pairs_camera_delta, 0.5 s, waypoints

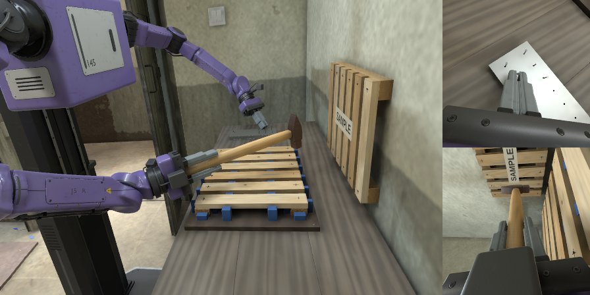R -18 31 660, 90 -32 28, 24 93 28, 25. L 176 -92 1167, 48 84 -25, -79 30 -53, 3. Base. Camera 1193, -10 -93 -36

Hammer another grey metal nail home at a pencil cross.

R: position x=+0 y=-2 z=+0 rotation rx=+0.8 ry=-0.1 rz=-1.3 grip=-25 | L: position x=-3 y=-12 z=-109 rotation rx=+1.0 ry=+3.3 rz=+1.8 grip=+1 | base forward=+0 left=+0 turn_left=+0.0
